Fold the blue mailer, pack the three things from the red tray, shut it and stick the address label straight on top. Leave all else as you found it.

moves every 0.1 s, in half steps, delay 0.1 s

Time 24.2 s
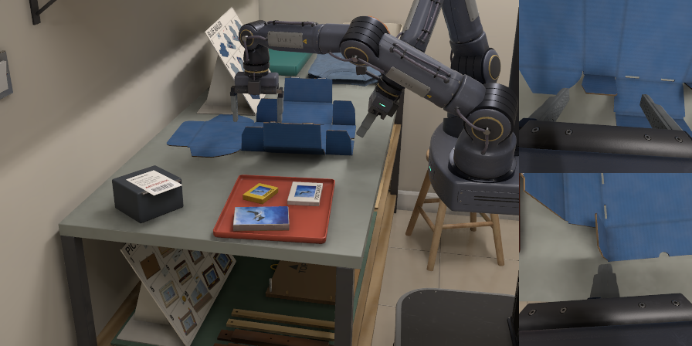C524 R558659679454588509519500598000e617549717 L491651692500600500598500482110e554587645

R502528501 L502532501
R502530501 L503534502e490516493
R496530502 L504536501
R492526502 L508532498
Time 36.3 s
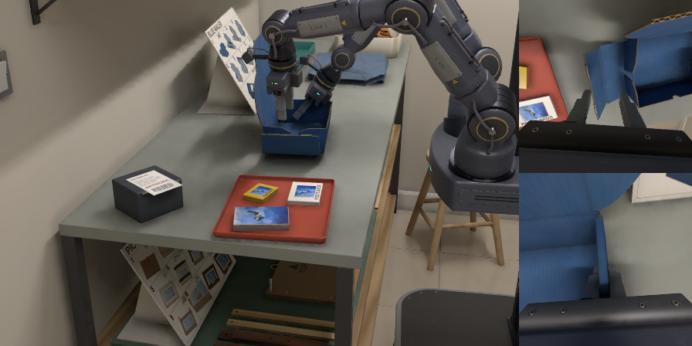C524 R520668748441580511519500598010e600557733 L508638664507597524532475591043e573563616

R504506498500500493500 L488572436538490490500
R503506499499502497500 L495588468536498493500
L501560488522500496500
L502522497
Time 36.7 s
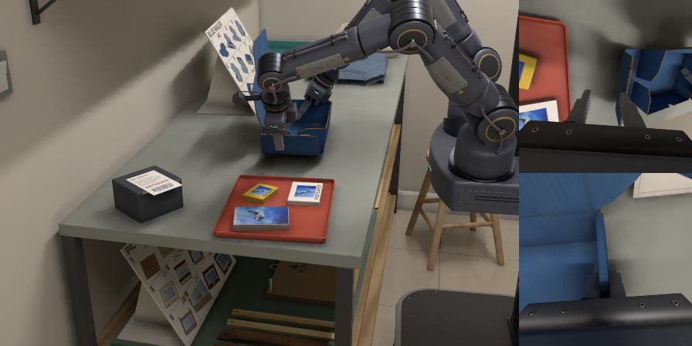C524 R521668748445583511518500598009e600557732 L505652651510586551516448584043e569571601

hold
hold
L499520509510500500500
L498538521523498499500
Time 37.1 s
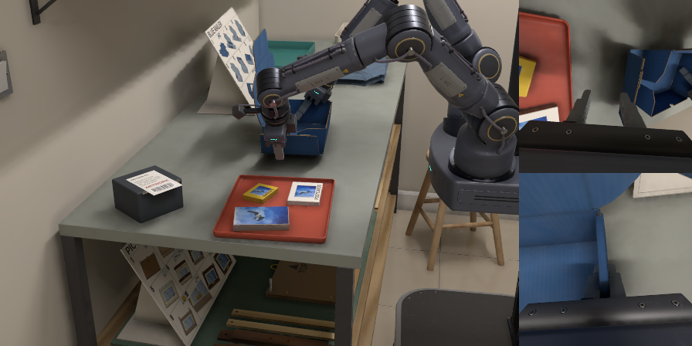C524 R521668748445583511518500598009e600557732 L505655650511584554516445582043e568573600

L502538536531498494500
L509522550533500494500
L514514565532500495500
L515514573527500496500
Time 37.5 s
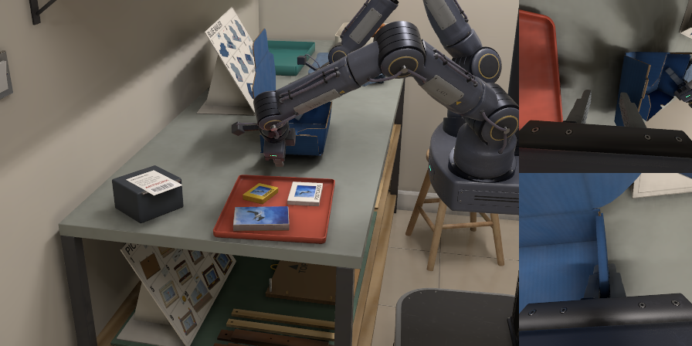C524 R521668748445583511519500598009e600557732 L505661657513571569513430570043e563581595

L515516578517500497500
L514516575507500500500
L510500560504494505500
L503482546502488508500
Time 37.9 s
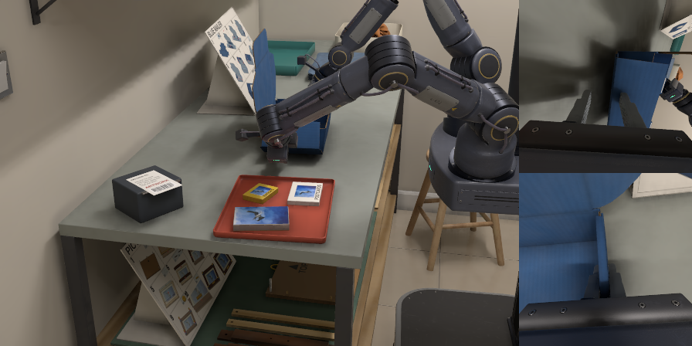C524 R521668748445583511519499598009e600557732 L507664672514560578512420559043e559587596

L499470543498484511500
L498462542495482514500
L500462536493480517500
L505468535492482519500
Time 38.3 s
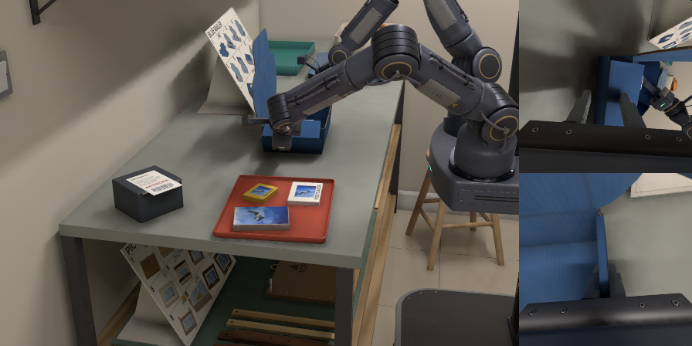C524 R521668748446583511520499598009e600557732 L507658680501560580511421560043e562581597

L508478537485484519500
L510486536476484517500
L510494536470486518500
L509500533468488519500
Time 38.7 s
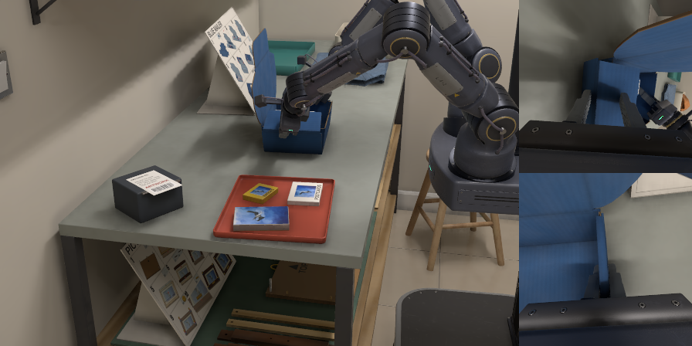C524 R521668748446583511519499598009e600557732 L508653688483568572513430570044e569570604

L507512525466490521500
L505522518465492520500
L503528509459494518500
L504528505455496516500
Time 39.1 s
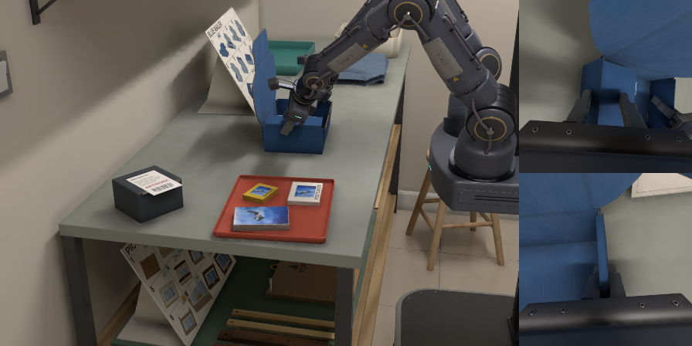C524 R521668748446583511519499598009e600557732 L510655693467579552516450585044e575560623

L503530502454496517500
L502536501454498517500
L501542496458498515500
L498544492463498511500
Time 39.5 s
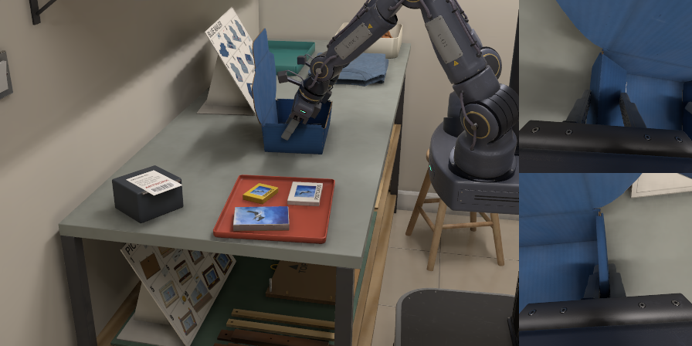C524 R521668748446583511519499598009e600557732 L510661694455586524518482597043e585557652

L500530493475500507500
L501512496
hold
hold
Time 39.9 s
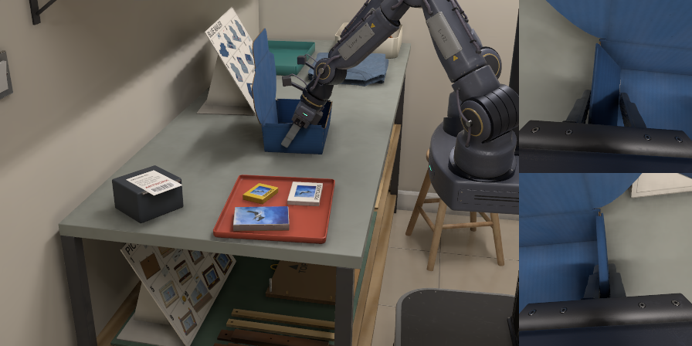C524 R521668748446583511519500598009e600557732 L510667694450586509519500598044e590561668

L499502484500500500460
L497504476500500500460
L497502479500498500460
L497504486498498499500
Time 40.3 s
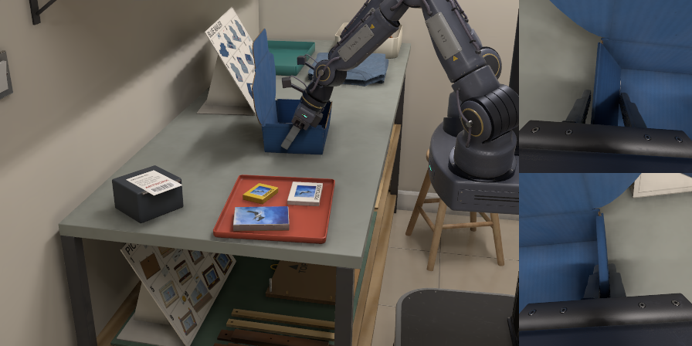C524 R521668747445583510519500598009e600557732 L510668692450586510519500598044e590561666

hold
L498504489499500502467
L499506497
hold
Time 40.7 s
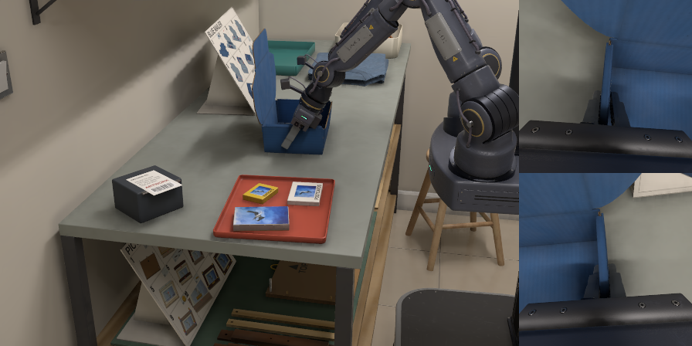C524 R521668748445583511519500598009e600557732 L509668690451587509518500598009e589561665

hold
L502504504
hold
hold
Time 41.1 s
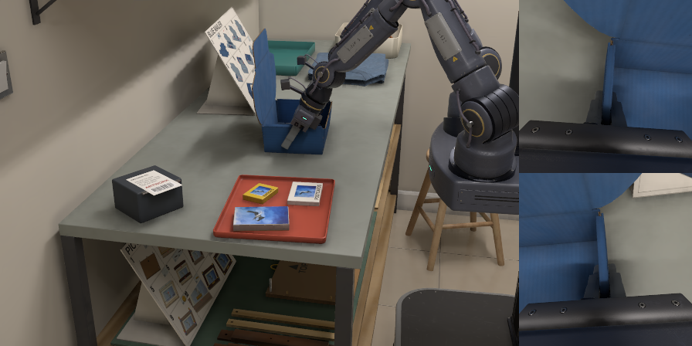C524 R521668748445583511519500598009e600557732 L509669690451587509519500598008e589561665

R512504496499500497500 L513504499500500500508
R526502491499500494500 L523504494
R534502489499500494500 L530504492
R532502488 L531504490
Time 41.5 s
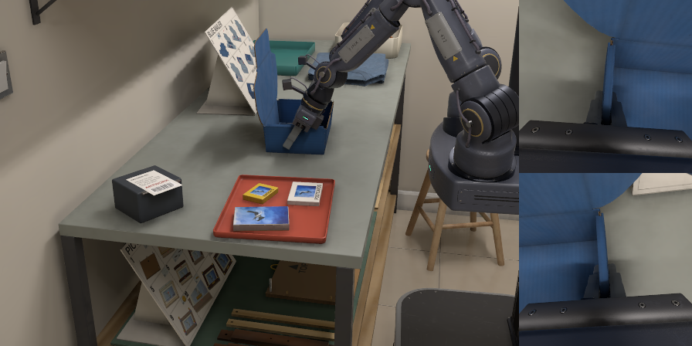C524 R523668747447584511519500598009e601556731 L511669690451587509519500598009e590560665

R531502490 L532504493
R528502490 L529504493
R519506494499500502500 L521504495
R508508496501500506500
